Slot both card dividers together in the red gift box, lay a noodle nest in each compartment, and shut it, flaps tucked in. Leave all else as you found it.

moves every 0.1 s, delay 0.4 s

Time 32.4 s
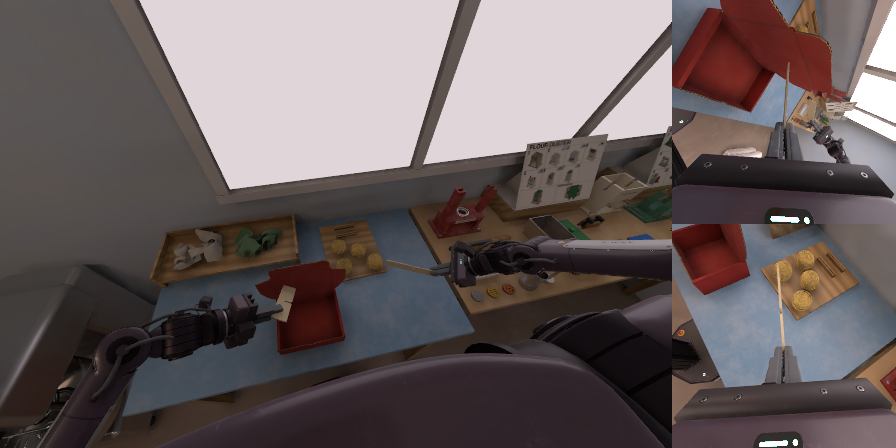C550 R582670337447582523523488597002e630549278 L471650298567559545534422552002e410610194 E484550

R445512491498492500500 L506514495506501516500
R445513490498492500500 L506514497506501516500
R445513489498492500500 L505513498506501516500
R446512489498492500500 L505513498506502516500
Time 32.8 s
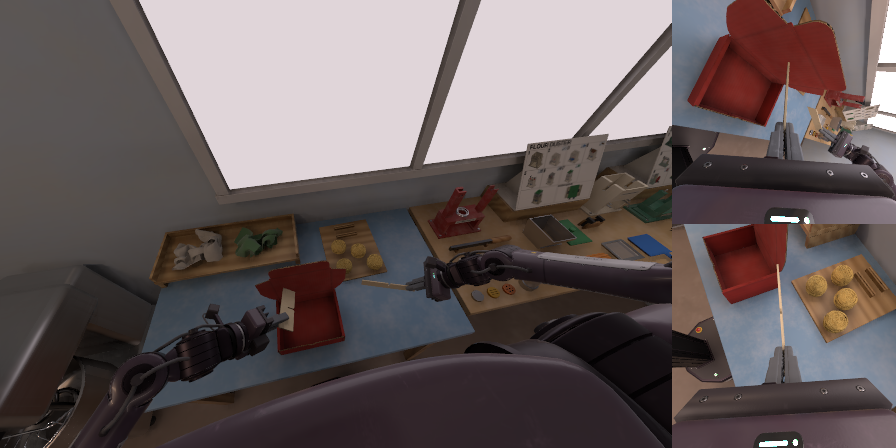C550 R561675327445582513510492599002e630565273 L473655295551568553552427543002e414609186 E484550

R446511489498492500500 L506514499505502517500
R447513490498492499500 L506515500505502517500
R448514491498493500500 L506515501505502517500
R450513492499493500500 L505515502504502517500
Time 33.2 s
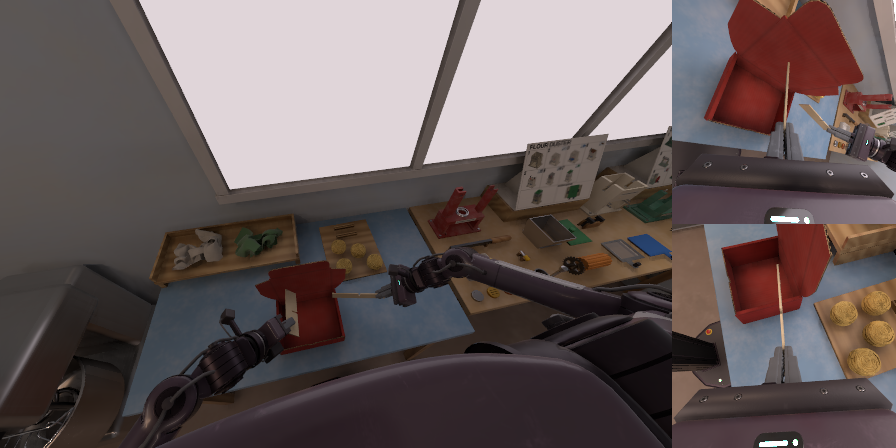C550 R537682322443582503498495600002e622588273 L476662294534574558570439537002e419611182 E484550

R454512492499493500500 L505515503503502517500
R466509493499495500500 L506515503502502518500
R479505495499497500500 L507514504502503518500
R491502497 L507514505502503517500
